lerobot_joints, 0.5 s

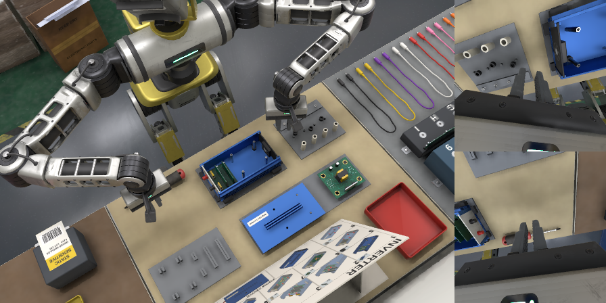R joints 90 64 -84 122 -87 95 -125, 368 -250 120, 0 0 -100, 5 -100 0, 11. L joints 94 56 -96 132 -90 86 -132, 324 182 82, 0 -1 -100, -46 -89 1, 19. Torso joints 346. Base. Camera 835 -209 1155, -43 17 -89, 48 87 -7
{"right_j1.pos": 90.0, "right_j2.pos": 64.2, "right_j3.pos": -83.8, "right_j4.pos": 121.6, "right_j5.pos": -86.7, "right_j6.pos": 95.1, "right_j7.pos": -125.2, "right_grip.pos": 10, "left_j1.pos": 93.8, "left_j2.pos": 55.9, "left_j3.pos": -96.2, "left_j4.pos": 131.7, "left_j5.pos": -90.4, "left_j6.pos": 85.8, "left_j7.pos": -131.7, "left_grip.pos": 17, "t1.pos": 345.5, "forward.pos": 0.0, "left.pos": 0.0, "turn_left.pos": 0.0}

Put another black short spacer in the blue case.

{"right_j1.pos": 90.0, "right_j2.pos": 64.2, "right_j3.pos": -83.8, "right_j4.pos": 121.6, "right_j5.pos": -86.7, "right_j6.pos": 95.1, "right_j7.pos": -125.2, "right_grip.pos": 10, "left_j1.pos": 92.1, "left_j2.pos": 63.8, "left_j3.pos": -97.1, "left_j4.pos": 131.0, "left_j5.pos": -92.9, "left_j6.pos": 85.3, "left_j7.pos": -157.6, "left_grip.pos": 17, "t1.pos": 345.5, "forward.pos": 0.0, "left.pos": 0.0, "turn_left.pos": 0.0}
